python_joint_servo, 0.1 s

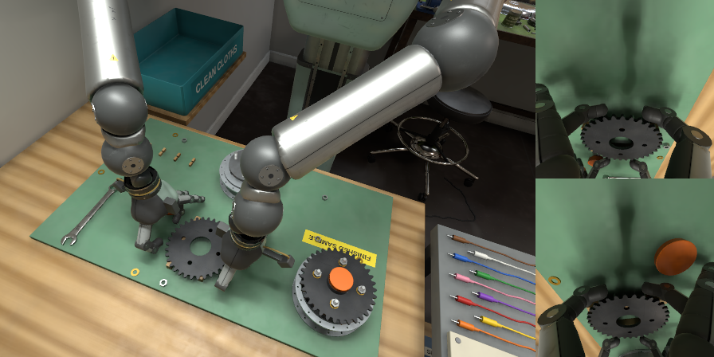R joints 91 30 -122 77 -53 13 -36, 602 -197 23, 0 16 -99, -100 7 1, 44, tips 0 -32 129, 23 103 129, 0 30 131, -23 102 129. L joints 90 -5 -127 54 -50 26 -26, 614 -36 23, -4 -15 -99, 100 -8 -2, 44, tips 0 32 129, 23 -102 130, 0 -30 130, -23 -103 129. Torso joints 762. Base. Camera 869 65 626, -64 -15 -76, -34 94 10
right.servo_j([1.594, 0.518, -2.122, 1.342, -0.916, 0.234, -0.626])
right.gripper.move(0.044)
right.move_thumb(0.000, -0.032, 0.129)
right.move_index(0.023, 0.103, 0.129)
right.move_middle(0.000, 0.030, 0.131)
right.move_ring(-0.023, 0.102, 0.129)
left.servo_j([1.564, -0.085, -2.219, 0.943, -0.878, 0.449, -0.462])
left.gripper.move(0.044)
left.move_thumb(0.000, 0.032, 0.129)
left.move_index(0.023, -0.102, 0.130)
left.move_middle(0.000, -0.030, 0.130)
left.move_ring(-0.023, -0.103, 0.129)
torso.move(0.762)
base.move(0.000, 0.000, 0.000)

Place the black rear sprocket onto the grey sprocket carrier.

right.servo_j([1.584, 0.486, -2.129, 1.313, -0.932, 0.244, -0.624])
right.move_thumb(0.000, -0.031, 0.129)
right.move_index(0.023, 0.102, 0.129)
left.servo_j([1.555, -0.100, -2.223, 0.938, -0.879, 0.429, -0.451])
left.move_index(0.023, -0.103, 0.129)
